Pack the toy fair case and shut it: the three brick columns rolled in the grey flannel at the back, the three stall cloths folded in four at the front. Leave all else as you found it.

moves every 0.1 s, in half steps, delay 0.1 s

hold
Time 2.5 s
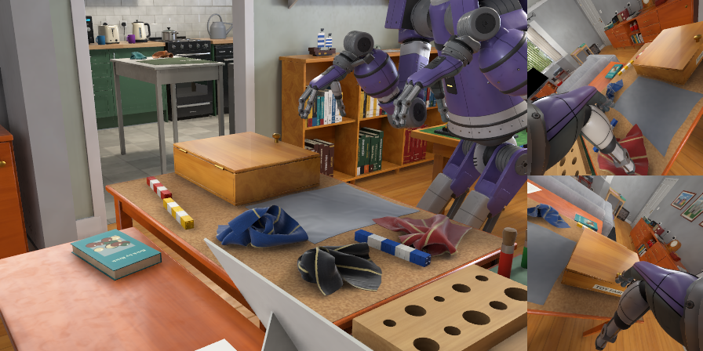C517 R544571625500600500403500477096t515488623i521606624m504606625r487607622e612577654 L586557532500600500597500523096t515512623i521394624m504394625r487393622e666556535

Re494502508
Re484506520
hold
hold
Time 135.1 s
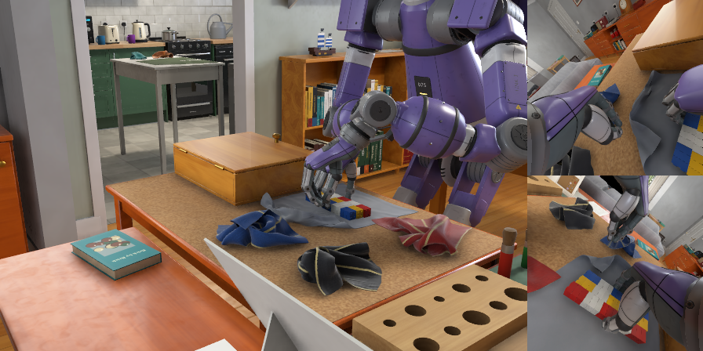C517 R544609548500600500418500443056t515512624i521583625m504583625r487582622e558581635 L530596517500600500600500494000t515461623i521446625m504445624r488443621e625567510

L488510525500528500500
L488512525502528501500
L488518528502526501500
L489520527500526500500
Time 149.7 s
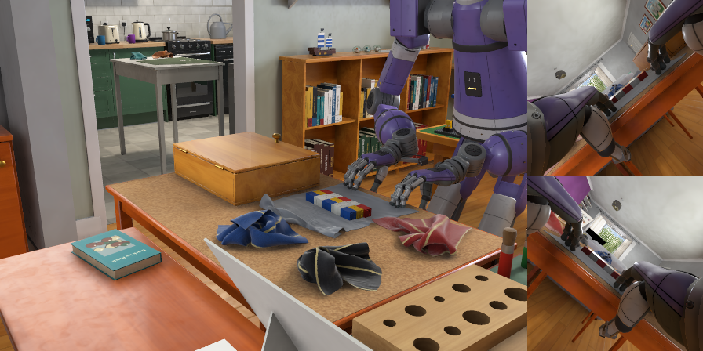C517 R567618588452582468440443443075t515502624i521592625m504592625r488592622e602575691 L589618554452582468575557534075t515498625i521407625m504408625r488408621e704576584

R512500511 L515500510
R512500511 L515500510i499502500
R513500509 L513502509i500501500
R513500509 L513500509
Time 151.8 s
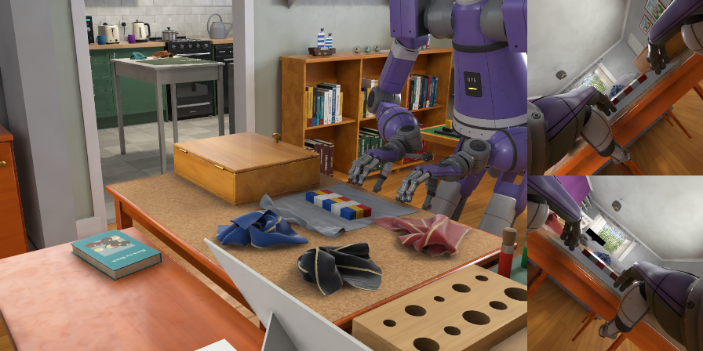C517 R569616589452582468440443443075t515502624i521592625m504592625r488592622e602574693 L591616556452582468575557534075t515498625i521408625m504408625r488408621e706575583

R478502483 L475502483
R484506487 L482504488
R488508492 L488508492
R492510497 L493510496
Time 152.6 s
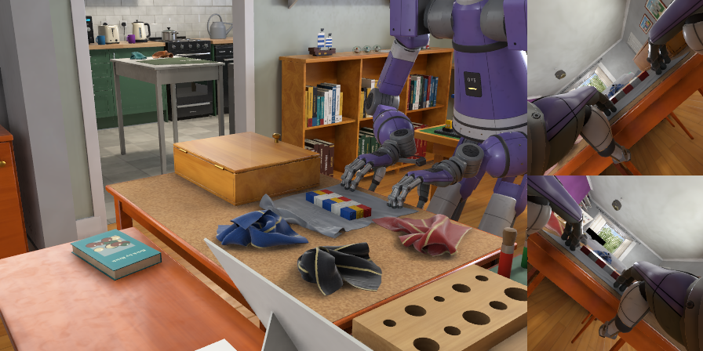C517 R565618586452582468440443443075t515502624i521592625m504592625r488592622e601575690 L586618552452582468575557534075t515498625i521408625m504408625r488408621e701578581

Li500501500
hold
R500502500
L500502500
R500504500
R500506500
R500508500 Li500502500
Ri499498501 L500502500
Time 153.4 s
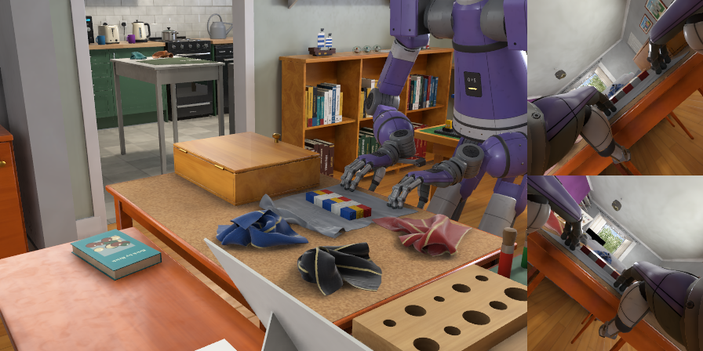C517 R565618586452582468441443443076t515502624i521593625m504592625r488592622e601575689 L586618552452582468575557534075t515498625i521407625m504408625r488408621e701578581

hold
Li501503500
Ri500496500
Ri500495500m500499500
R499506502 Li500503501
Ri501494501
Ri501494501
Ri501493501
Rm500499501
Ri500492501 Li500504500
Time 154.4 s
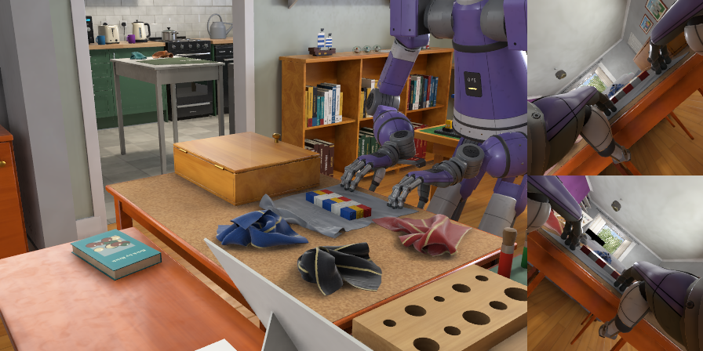C517 R565619586452581467441442444076t515502624i521593625m504592626r488592622e601576689 L586618552452582468575557534075t515498625i521408625m504408625r488408621e701578581

hold
Ri500492501
Ri500491501 L500504500
hold
R505506503 L505504503
R510506507i500491500m500499499 L510504507
R515506510 L513504509
R516506513i500491500 L515504510i499505501
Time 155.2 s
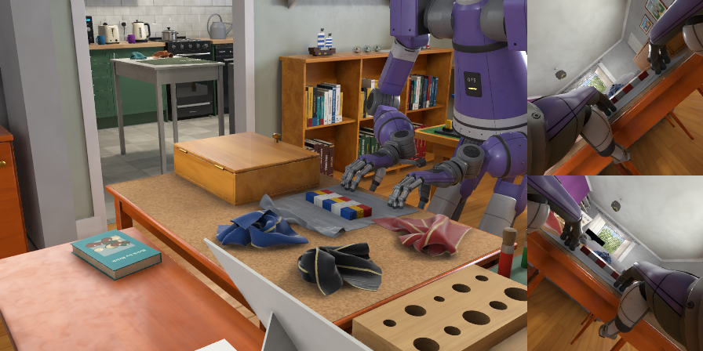C517 R566618586452581467441442444075t515502624i521592625m504591625r488592622e602575690 L588618553452582468575557534075t515498625i521407625m504408625r488408621e703577583

R517506511 L515504510
R517506511i500491501m500501500 L515504510
R517506511 L515504510i500506501m500501500
R515506510 L515504510i501507501
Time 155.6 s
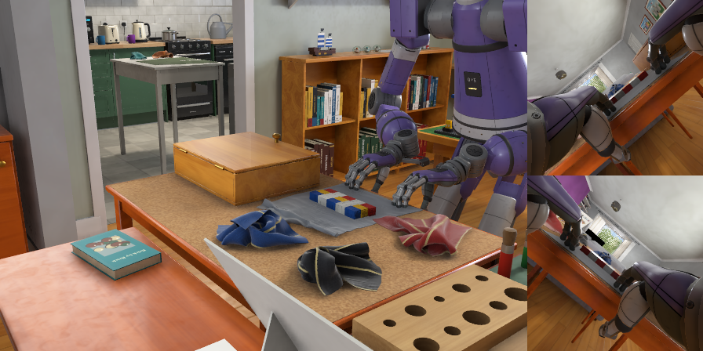C517 R569618589452581467441442444075t515502624i521592625m504591625r488592622e604575692 L591618555452582468575557534076t515498625i520406625m504407625r488408621e705576586

R515506510 L515504510
R516506513 L515504510i501508501m500502500
R516506513 L517504511
R517506511 L517504511m500501500
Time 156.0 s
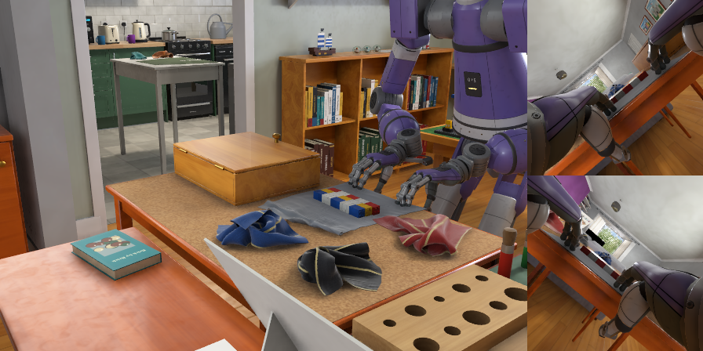C517 R571618591452581467441442444075t515502624i521592625m504592625r488592622e605574694 L593618557452581468575557534075t515498625i521407626m504408625r488408621e707574589

R517506511 L515504510i500508501e514492500
R515506510i500491501 L516504508i500508500e514494490
R510506507 Li500509500
hold
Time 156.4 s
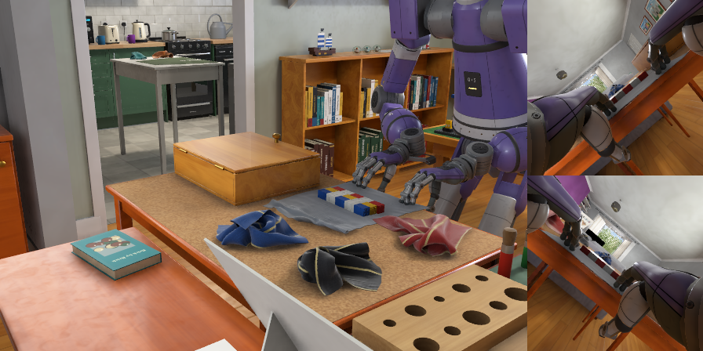C517 R574618592452581467441442444075t515502624i521592625m504592625r488592622e606574695 L596618559452581468575557534075t515498625i521408625m504408625r488408621e710573588

R503506502
L502506501
hold
Li499507501
Ri500490500
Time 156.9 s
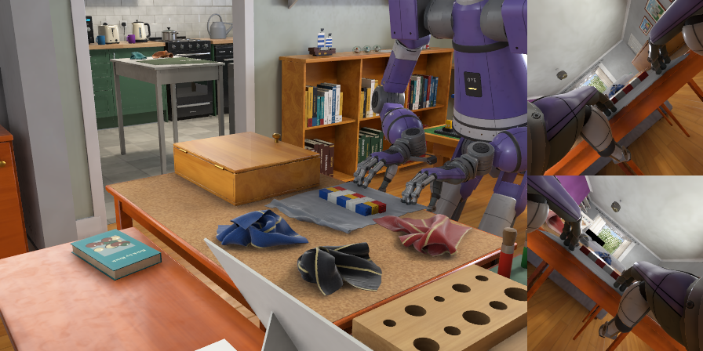C517 R574618592452581467441442444075t515502624i521592626m504592625r488592622e607574695 L597618559452581467575558534074t515498625i521408625m504409625r488408621e710573588

hold
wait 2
R500504500502500501500t500505500i500497500m500495500r500495500 L498504499500500500500t500496500i500501500m500505500r500505500e499502494
R497502498499500504500i500499500 L497502498498500503500i501500500e498502492
R495500497497500505500t500505500m500495500 L495498497497500505500t500496500i500499500m500505500r500505500e498502489
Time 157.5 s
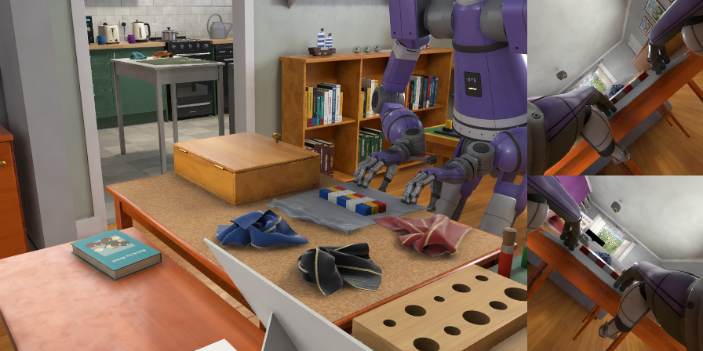C517 R574618592451581467441442444071t515504624i521591625m504590625r488590622e607574695 L596618559451581467574558533072t515496625i521409626m504410625r488410621e710573588

R493496496497498505500t500504500m500495500r500495500 L492496497497500505500t500496500i500499500m500505500r500505500e497502491
R494494494497498505500t500504500m500495500r500495500 L492494497496500507500t500496500i500499500m500505500r500505500e494502494
R494494494496500507500t500504500i500501500m500495500r500495500 L494494498496500507500t500496500m500505500r500505500
R496494495496500507500t500504500m500495500r500495500 L495494497496500507500t500496500m500505500r500505500
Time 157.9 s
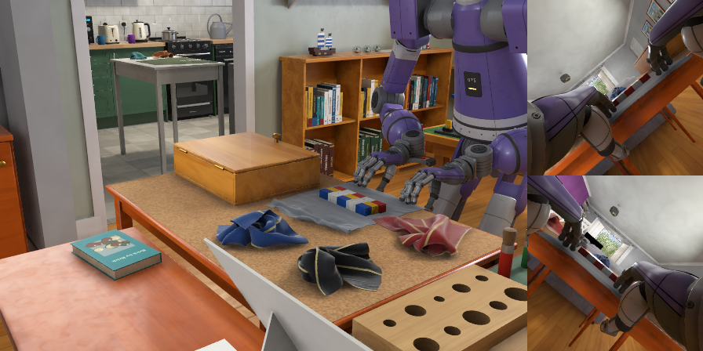C517 R573617591448578465444438445063t515509624i521590625m504584625r488584622e606574695 L595617558448578465571562531065t515492625i521408626m504416625r488416621e709573587

R495494497496500507500t500504500m500495500r500495500 L495494497496500507500t500496500m500505500r500505500
R495494497496500507500t500504500m500495500r500495500 L492494497496500507500t500496500m500505500r500505500
R495494497497500505500t500504500m500495500r500495500 L494494498497500505500t500496500m500505500r500505500
R496494495497500505500t500504500m500495500r500495500 L495494497497500505500t500496500m500505500r500505500
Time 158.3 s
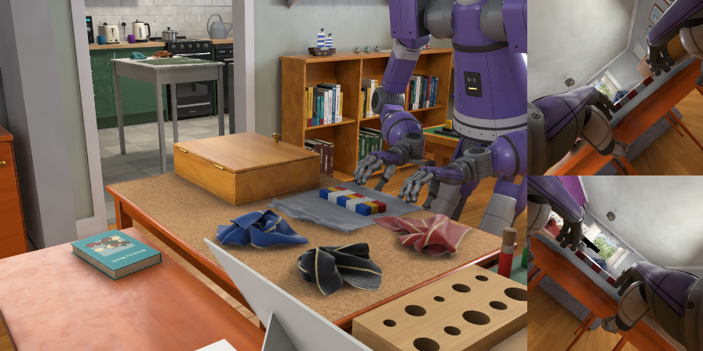C517 R572616590444574462447434447056t515513624i521591625m504578625r488578622e606574694 L593616558444574463568567530057t515487625i521407626m504422625r488422621e709574585

R494494494496500507500t500504500m500496500r500495500 L495494497496500507500t500496500m500505500r500505500
R494496494496500507500t499504500m500496500r500495500 L492494497496500507500t500497500m500505500r500505500
R493496496496500507500t499504500m500496500r499495500 L494494498496500507500t500496500m500505500r500505500
R495494497496500507500t500504500m500496500r499495500 L494494498496500507500t500496500m500505500r500505500
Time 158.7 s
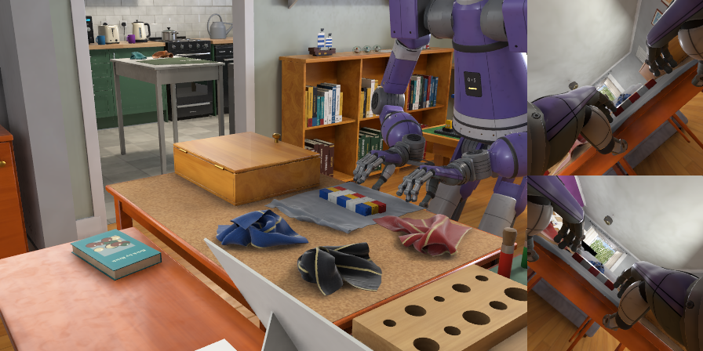C517 R571615589441571460450430449049t515518624i521591625m504572625r488572622e606575693 L592614557441571461566570528050t515483625i521407626m504428625r488429622e708574582

R496494495496500507500t500504500m500496500r500495500 L495496497496500507500t500496500m500505500r500505500
R498496496t500504500m500496500r500495500 L497498498t500496500m500505500r500505500
Rt500504500m500496500r500495500 Lt500496500m500505500r500505500
Rt500504500m500496500r500495500 Lt500496500m500505500r500505500
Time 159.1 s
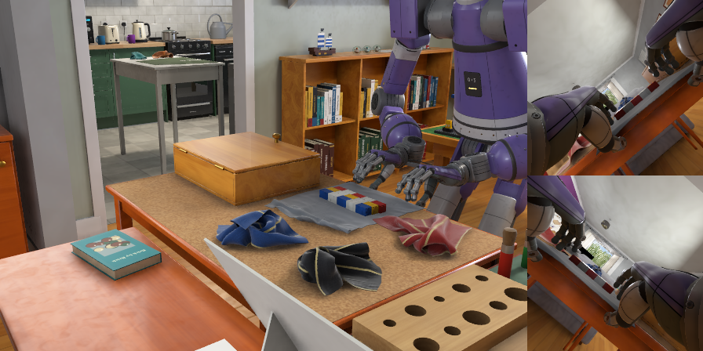C517 R570613588439568459453427451042t515522625i521591625m504567625r487566622e606575692 L591613557439567459563573526042t515478625i521407626m504434625r488435622e707575580

Rt500504500m500496500r500495500 Lt500496500m500505500r500505500
Rt500504500m500496500r500495500 Lt500496500m500505500r500505500
Rt500504500m500496500r500495500 Lt500495500m500505500r500505500
Rt500504500m500496500r500494500 Lt500495500m500505500r500505500
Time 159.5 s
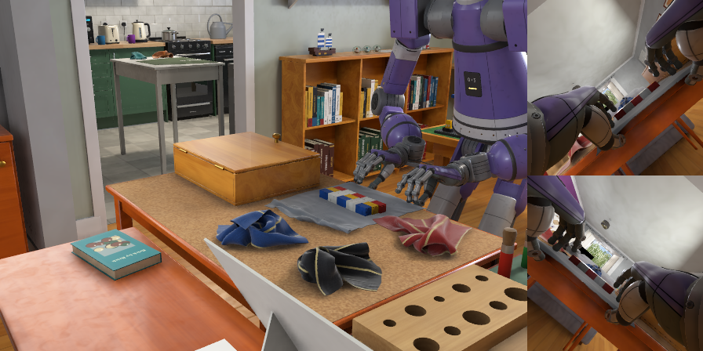C517 R570613588439568459453427451035t515527625i521591625m504563625r487559622e606575692 L591613557439567459563573526035t515474625i521407626m504440625r488441622e707575580

Rt500504500m500496500r500494500 Lt500495500m500505500r500505500
Rt500504500m500496500r500494500 Lt500496500m500505500r500505500
Rt500504500m500496500r500495500 Lt500495500m500505500r500505500
Rt500504500m500495500r500494500 Lt500495500m500505500r500505500
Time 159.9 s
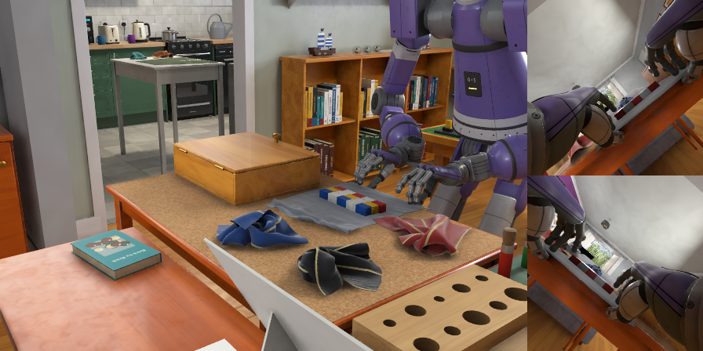C517 R570613588439568459453427451027t515532625i521591625m504558625r487552622e606575692 L591613557439567459563573526026t515468625i521407626m504446626r488447622e707575580

Rt500504500m500495500 Lt500495500m500506500r500505500
Rt500504500m500495500 Lt500495500m500506499
Rt500505500m500495500 L500502500t499495500m500502499
Rt500505500m500495500 Lt499495500
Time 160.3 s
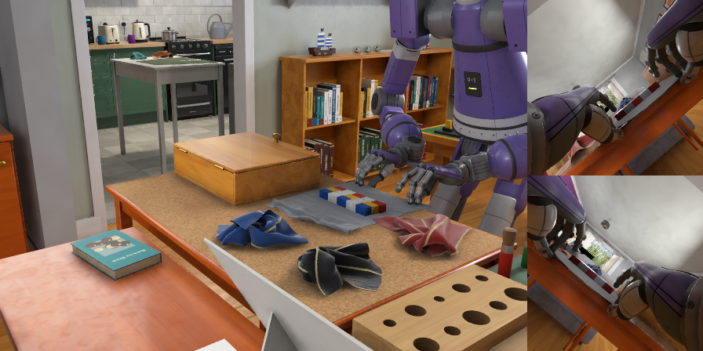C517 R570613588439568459453427451020t515536625i521591625m504553626r487547622e606575692 L591613557438567459563573526019t516462625i521407626m504449627r488452622e707575580

Rm500494499 Lt500495500
Rt500505500m500495499 Lt500493500
Rt499506500m500499499
Rt500506499 Lm500503498r499498500
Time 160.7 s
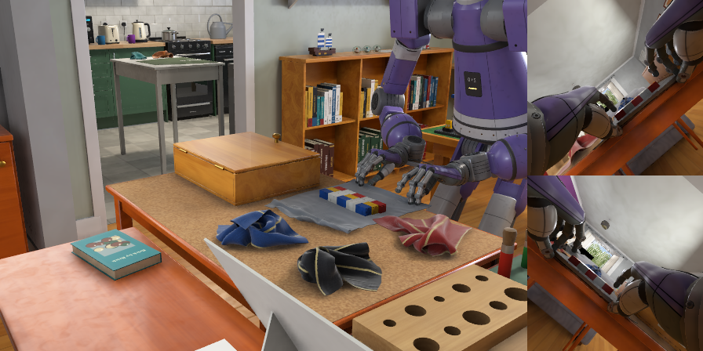C517 R570613588439567459453427451015t515540625i521591625m504551627r487547622e606575692 L591613557439567459563573526016t515458626i521407626m504447627r488452622e707575580

R498502499t500506499 L498500499t500490496i500506500m500508497r500484500
R498496499502500497500t501507497i500495501m500494498r500516500 L497496498502500497500
R497490498503500495500t502517492i500488500m501491496 L495490497503500495500
R496486499504500493500t503526486i500483499m501488494 L495486497504500493500t500490497i500503500m501508497r500497500
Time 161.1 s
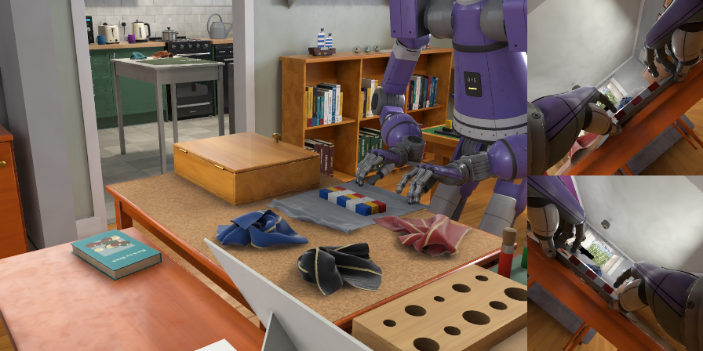C517 R570613588440569459452428450009t516545624i521589626m504551627r487554622e606575693 L591613557440569460564572527010t516456625i521413626m503448627r488439622e708575582

R497484498504500493500i500486499 L496484495502500494500
R497486498503500495500t500516492i500491499m501490495r500500499 L496484495502500494500
R497486498503500495500t499507498i500495500m500495498r500498500 L497486498503500495500t499492498i500503500r500501500e498500513
R497486498503500495500 L497484498503500495500t498493497i500503500m501505498r500501500e499500497
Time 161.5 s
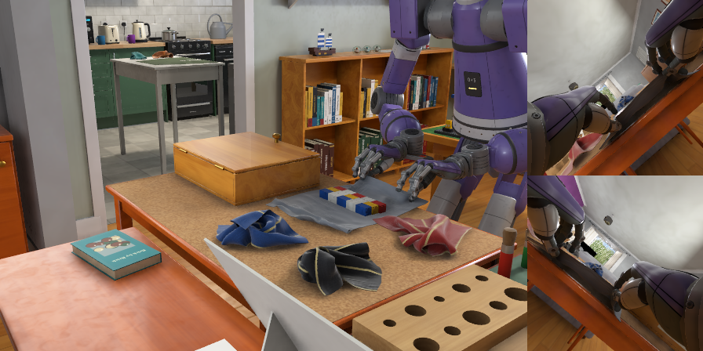C517 R569610588443572461449432448000t520565615i521576625m506542622r487562621e605575693 L591610556443572461567568528001t518450623i521415626m503451626r488438622e707574587

R497488498503500495500t498506498i499493499r500498500 L497486498503500495500t498492497i500504500e502502487
R498492499t499506497i499491498r500498500 Lt498493497i500503500m501505498r500501500
Li500503500r500501500
Rt499506497i500489498r500498500 Lt498495498
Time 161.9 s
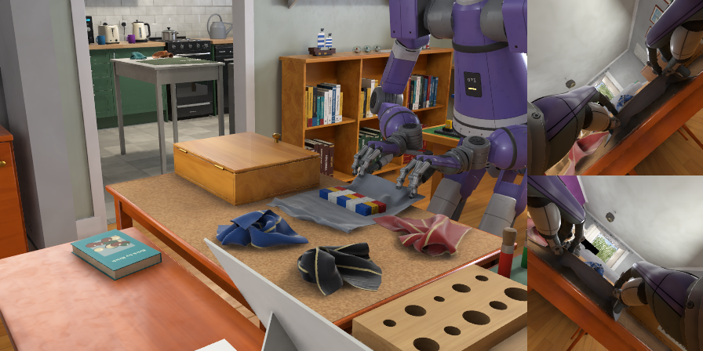C517 R569608588445574463447434447000t519568615i520578625m505539621r487560622e605575694 L590608556445574462569566529000t519444622i521419626m504454626r488439622e707575585

Rr500498500 Li500502500r500501500
Lr500501500
hold
Lr500501500
R498498499501500498500 L500498500501500498500
R494494498503500495500 L497492498503500495500
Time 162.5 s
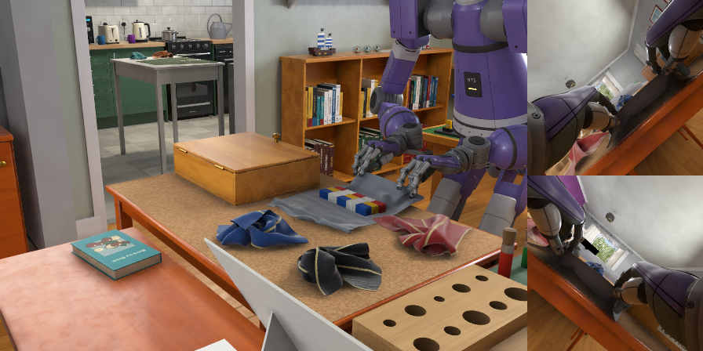C517 R569608588445574463447434447000t518568616i521578625m505539621r487558622e605575694 L590608556445574462569566529000t519443621i521421626m504454625r488441622e707575585

R491486496504500493500 L492484494504500493500
R488478492508500488500e480498494 L488478492508500488500
R485472490510502485500e473498489 L487472491512500486500
R483472489511500483500 L485474490513500484500
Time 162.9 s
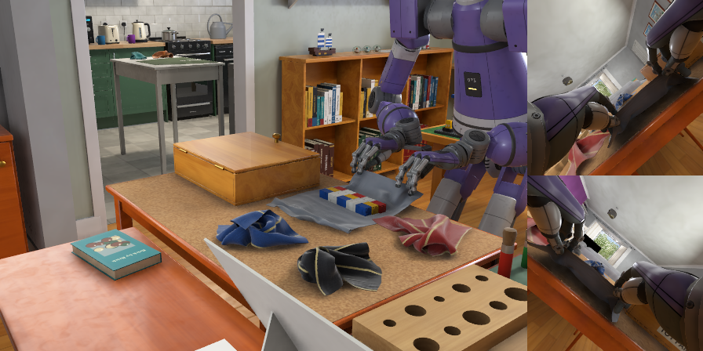C517 R567605587450579466443440444000t518568616i521578625m505539621r487558622e601574692 L589604555450579466573560532000t519442621i521421626m504454625r488441622e705576576

R483474489511500483500 L483474489511500483500
R480474487511500483500 L480474487511500483500
R478474486511500483500 L477476487512500482500
R477478484512500482500 L477480484512500482500
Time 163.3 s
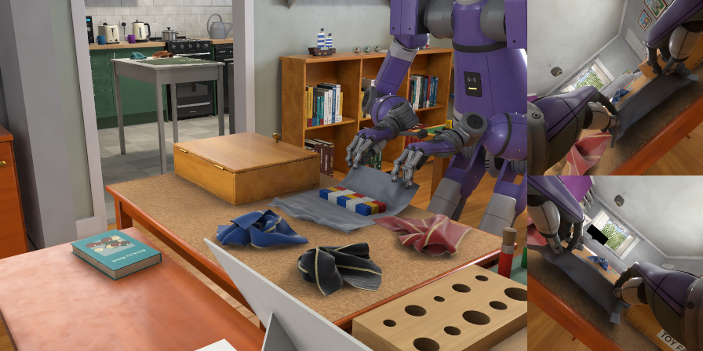C517 R564600584459587473436452440000t518568616i521578625m505539621r487558622e595574688 L585599553459587473579549537000t519442621i521421626m504454625r488441622e698577565

R475480483512500482500 L477480484512500482500
R476480482512500482500 L475480483512500482500
R475482483512500482500 L473482482512500482500
R473486482512500482500 L472484481512500482500
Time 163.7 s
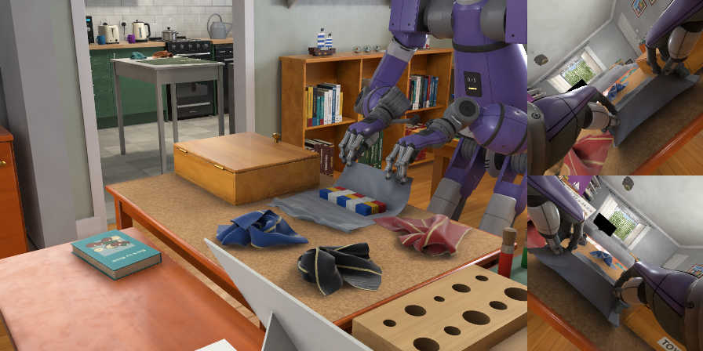C517 R559596581471594481431466437000t518568616i521578625m505539621r487558622e587574680 L581596550471594480585535540000t519442621i521421626m504454625r488441622e686579558

R472488481512500482500 L472488481512500482500
R472490481512500482500 L472490481512500482500
R472492481512500482500e461488457 L472492481514500483500
R470494480512500482500 L472494481514500483500
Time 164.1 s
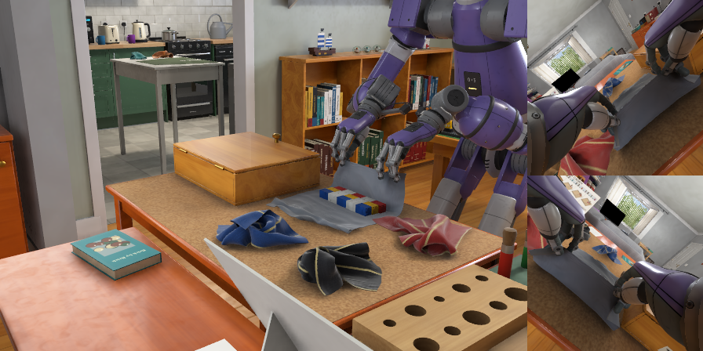C517 R554594578484598489427481434000t518568616i521578625m505539621r487558622e580572671 L576594546484598489588519543000t519442621i521421626m504454625r488441622e673579553

R470496480512500482500 L470494480512500482500
R470498480512502482500 L471498478513500480500
R472502481512500482500 L470502480512500482500
R472506481512500482500 L472508481512500482500
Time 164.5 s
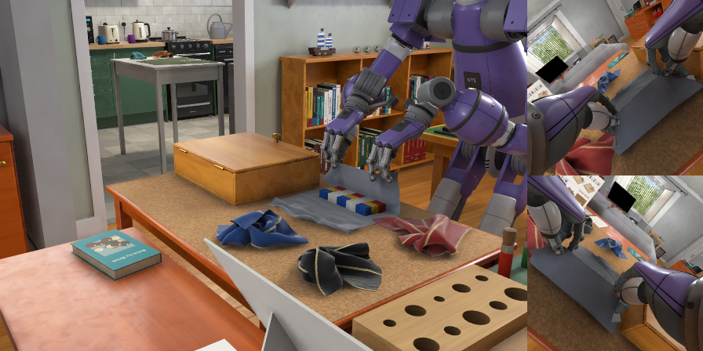C517 R548593574497600498426496433000t518568616i521578625m505539621r487558622e574570662 L570593542497600499590503544000t519442621i521421626m504455625r488441622e660576549

R472510481512500482500 L473510482512500482500
R472512481512500482500 L472512481512500482500
R473512482512500482500 L472512481512500482500
R475514483512500482500 L473514482512500482500
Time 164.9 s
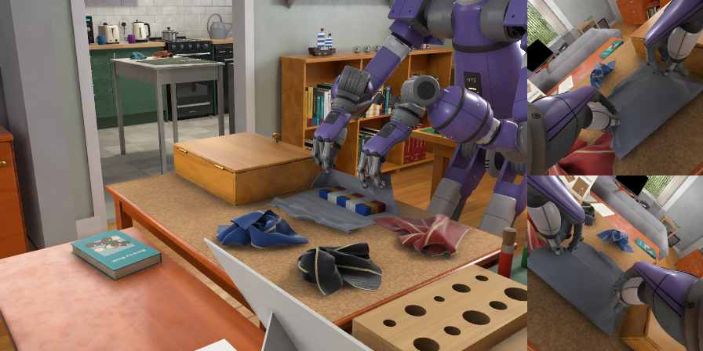C517 R543595571510599507426512433000t518568616i521578625m505539621r487558622e570566653 L565595539510599507589487543000t519442621i521421626m504455625r488441622e649573547

R475518483511500483500 L476516482511500483500i500501500m500503498
R477520484510500485500 L478520486510500485500e467474478
R478522486510500485500 L480520487509500487500e470470473
R480522487509502487500 L481522485509498487500e470472477
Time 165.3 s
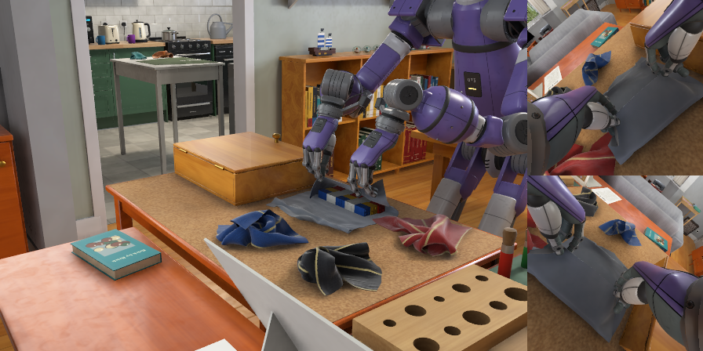C517 R539599568522596515429527435000t518568616i521578625m505539621r487558622e567563645 L560599536523596515587473541000t519442621i521422626m504455624r488441622e641567543

R479524488509502487500 L480526487509500487500t498496498i500501500e469472482
R481526489509500487500 L482528488509500487500t498498499i500500499e470472484
R483524489508500488500 L484524487508500488500t498496498i500501500e472474491
R489522491506500492500 L488522492506500492500t498496498i500501500
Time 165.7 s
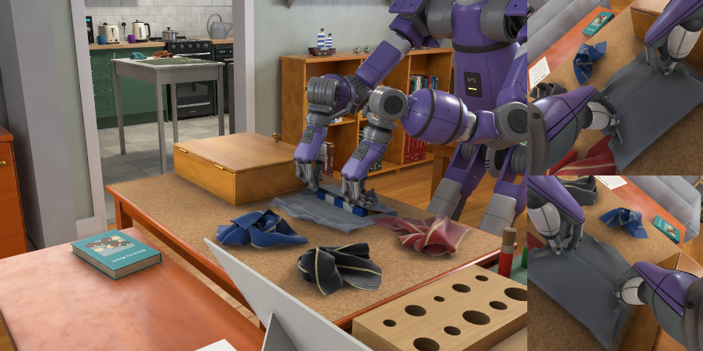C517 R535604565532592522432538437000t518568616i521578625m505539621r487558622e566559638 L557604533532592522584462539000t519440620i521423625m504456624r488441622e634561540

R493516496503500495500 L493516496503500495500t498499499i500499500
R496508499 Li500499500
hold
R500500500 L500500500
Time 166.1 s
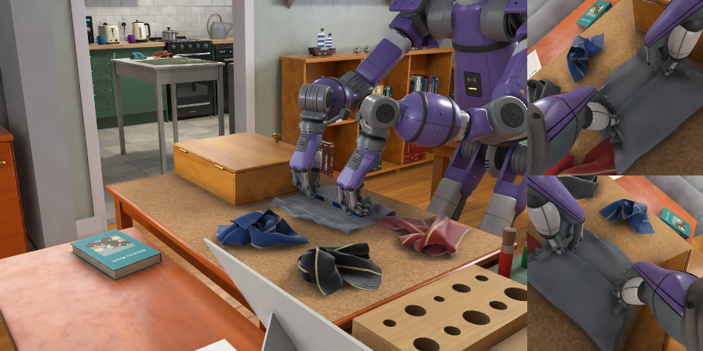C517 R534607564535591524433542438000t518568616i521578625m505539621r487558622e566558635 L556606533535591524582458538000t519440620i521422625m504456624r488441622e633560541

hold
hold
Rt500502498m500502501r500501500 Lt497503501i500501500m500498500
Rt498485505i500489499m499512503r500505500 Lt497516504i500505500m500489501r500496500
Rt498469508i500490500m498524505r500509500 Lt497524504i500509500m500481502r500492500
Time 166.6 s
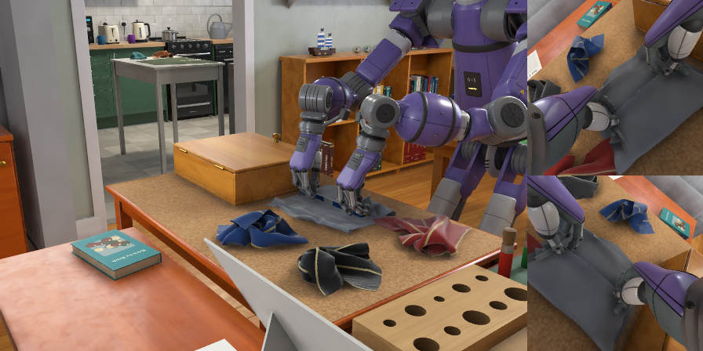C517 R534607564535591524433542438000t518566617i521576625m504542622r487559622e566558636 L556606533535591523582458539000t519441620i521423625m504455623r488440622e633560541

Rt498466507m498524503r500509500 Lt496533505i500509500m500477503r500491500
Rt499471504i500496500m500517502 L500500500501500498500t495531503m500480502
Rt499480501i500499500m501515502 Lt498519501
Rt499490501m501505501 Lt500506500m500497500
